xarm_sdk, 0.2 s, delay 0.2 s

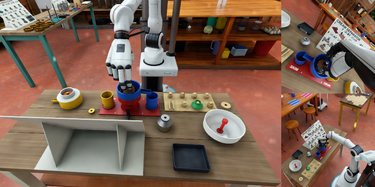R 593 -138 907, -1 1 -100, 100 -2 -1, 43, tips 22 35 176, 33 100 178, 9 99 178, -14 57 93, -30 55 84. Camera 1170 -40 1328, -76 -5 -65, -5 100 -2
arm.set_servo_cartesian([592.9, -137.9, 907.5, -179.4, -0.5, 89.0])
arm.set_gripper_position(267)
arm.move_thumb(21.6, 35.2, 176.1)
arm.move_index(33.5, 99.6, 177.8)
arm.move_middle(9.3, 99.1, 177.7)
arm.move_ring(-13.9, 56.8, 93.4)
arm.move_little(-30.1, 55.5, 84.2)

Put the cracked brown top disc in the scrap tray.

arm.set_servo_cartesian([593.2, -138.7, 895.0, -179.6, -0.4, 89.0])
arm.set_gripper_position(286)
arm.move_thumb(21.7, 33.1, 176.3)
arm.move_index(33.4, 100.1, 178.1)
arm.move_middle(9.3, 100.6, 177.9)
arm.move_ring(-14.0, 56.9, 93.6)
arm.move_little(-30.1, 55.2, 85.2)
